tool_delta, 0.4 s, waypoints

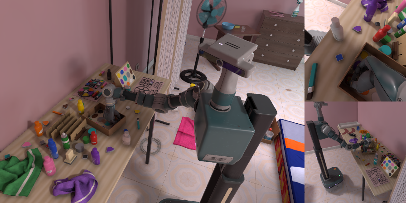R -136 971 1016, 41 87 28, -38 44 -82, 0, tips 15 27 125, 20 36 110, 6 44 74, -10 40 66, -22 39 59. Base. Camera 988, 5 61 79, 100 -9 0

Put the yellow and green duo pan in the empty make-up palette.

R498503500500500499500t500502500i500498498m500500500r500499499l500500499 B500500499
